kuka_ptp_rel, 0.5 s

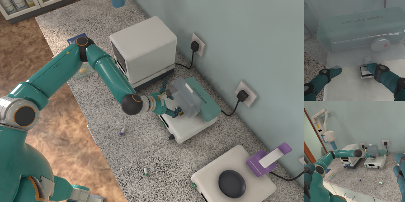R joints 48 65 26 139 -59 56 -67, 275 -114 456, 22 97 -7, 93 -23 -28, 126, tips 0 -75 146, 12 74 147, -12 74 147. L joints 35 87 -27 120 -147 84 -10, 499 498 120, 58 53 -62, 59 -80 -14, 77, tips 0 29 145, 12 -102 129, -12 -29 147. Torso joints 467. Camera 526 43 911, -14 48 -87, 97 24 -2

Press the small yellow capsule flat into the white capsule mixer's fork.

R: PTP_REL {A1 0.07, A2 0.09, A3 0.06, A4 0.09, A5 0.01, A6 -0.06, A7 0.14}
L: PTP_REL {A1 0.17, A2 0.03, A3 -0.16, A4 0.20, A5 -0.03, A6 0.43, A7 -0.08}
L: GRIP(70.8)
L: SET_thumb({thumb_x 0.0, thumb_y -6.8, thumb_z -3.4})
L: SET_middle({middle_x 0.0, middle_y 2.0, middle_z -0.4})
